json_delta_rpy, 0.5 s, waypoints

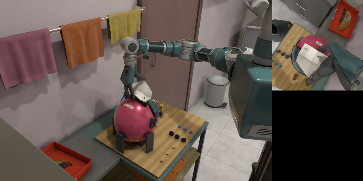R 475 -313 1101, -36 -43 -83, 41 72 -56, 96, tips 15 -12 123, 24 105 125, 7 106 126, -10 41 64, -22 39 58. Base. Camera 330 646 1639, 14 -86 -50, -99 -16 0

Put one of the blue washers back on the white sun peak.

{"arm": {"position": {"x": 4.6, "y": 4.8, "z": 20.0}, "thumb": {"thumb_x": 0.1, "thumb_y": -0.1, "thumb_z": 0.3}, "index": {"index_x": 0.0, "index_y": 0.4, "index_z": 0.3}, "middle": {"middle_x": 0.0, "middle_y": 0.2, "middle_z": 0.0}, "ring": {"ring_x": 0.0, "ring_y": -0.1, "ring_z": 1.5}, "little": {"little_x": 0.2, "little_y": -0.1, "little_z": -0.1}}, "base": {"forward": 0.1, "left": 0.0, "turn_left": 0.0}}
